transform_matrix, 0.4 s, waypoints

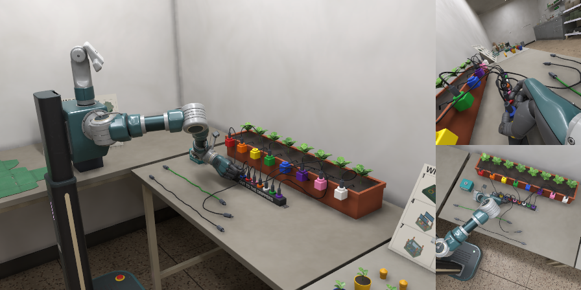R 599 -323 55, 75 -47 -48, -49 -87 9, 18, tips 17 24 107, 17 70 108, 7 43 74, -10 40 65, -22 39 59. Base. Camera -434 -1708 836, 51 78 -35, 83 -56 -4
matrix: 0.456 -0.487 0.745 0.599 -0.165 -0.869 -0.467 -0.323 0.875 0.090 -0.476 0.055; gripper: 0.018; thumb: 0.017 0.024 0.107; index: 0.017 0.070 0.108; middle: 0.007 0.043 0.074; ring: -0.010 0.040 0.065; little: -0.022 0.039 0.059
base: 0.000 0.000 0.000

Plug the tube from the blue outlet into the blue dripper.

matrix: 0.686 -0.140 0.714 0.560 -0.036 -0.986 -0.160 -0.300 0.727 0.084 -0.682 0.129; gripper: 0.017; index: 0.017 0.069 0.108; ring: -0.010 0.040 0.067; little: -0.021 0.039 0.059
